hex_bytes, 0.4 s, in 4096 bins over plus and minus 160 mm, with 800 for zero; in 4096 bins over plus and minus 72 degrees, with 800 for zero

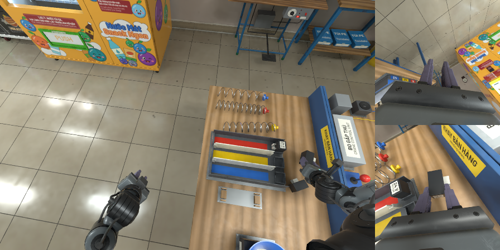R 546 805 209, 28 70 65, 89 5 -44, 35. L -184 718 130, -4 82 57, -63 -46 62, 24. Base. Camera 886, 0 90 44, 100 0 0

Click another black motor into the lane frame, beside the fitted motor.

9A872D5F081F7C7B14C3D800800800800800800BEE800800800
